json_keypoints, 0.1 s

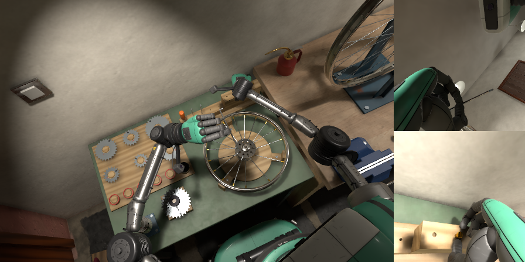R 699 -159 104, 0 1 -100, 90 -43 0, 11, tips 17 29 106, 17 65 108, 7 43 74, -9 41 66, -22 39 59. L 417 1 464, -21 -98 -2, 45 -8 -89, 0, tips 17 -39 106, 20 -52 108, 6 -44 64, -10 -42 58, -22 -41 52. Base. Camera 138 137 1181, 40 -6 -91, -40 -91 -11
{"right": {"points": [699.3, -160.2, 224.1, 685.4, -152.6, 104.2, 713.2, -165.7, 104.0], "thumb": [17.4, 28.6, 106.1], "index": [17.5, 65.3, 107.6], "middle": [6.5, 43.4, 73.9], "ring": [-9.5, 40.5, 65.7], "little": [-21.7, 39.1, 59.3]}, "left": {"points": [442.7, 118.7, 466.2, 421.9, 0.6, 454.8, 413.0, 2.2, 472.6], "thumb": [17.5, -38.8, 106.2], "index": [19.6, -51.8, 108.1], "middle": [6.5, -44.4, 64.1], "ring": [-10.4, -41.7, 57.7], "little": [-21.8, -41.4, 51.8]}, "base": [0.0, 0.0, 0.000]}

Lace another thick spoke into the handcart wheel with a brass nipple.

{"right": {"points": [698.9, -159.9, 224.3, 685.2, -152.3, 104.3, 713.2, -165.4, 104.2], "thumb": [17.4, 28.5, 106.1], "index": [17.0, 65.9, 107.4], "middle": [6.5, 43.7, 73.3], "ring": [-9.5, 40.5, 65.8], "little": [-21.6, 39.1, 59.4]}, "left": {"points": [442.4, 118.7, 466.4, 421.6, 0.6, 454.9, 412.7, 2.2, 472.8], "thumb": [17.6, -42.5, 104.0], "index": [19.9, -48.7, 105.9], "middle": [6.5, -44.4, 64.0], "ring": [-10.5, -41.9, 57.6], "little": [-21.5, -41.5, 51.6]}, "base": [-0.1, 0.0, 0.000]}
